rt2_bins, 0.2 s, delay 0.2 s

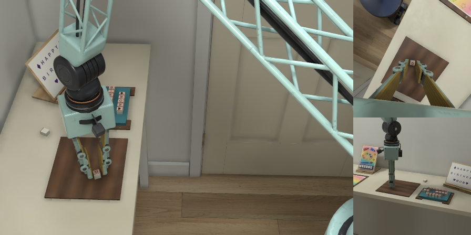R 629 -393 42, 0 3 -100, 93 38 1, 27. Base. Camera 406 424 1035, 1 -71 -70, -100 -2 1

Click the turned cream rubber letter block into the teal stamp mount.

0 128 129 127 127 127 129 216 128 128 128
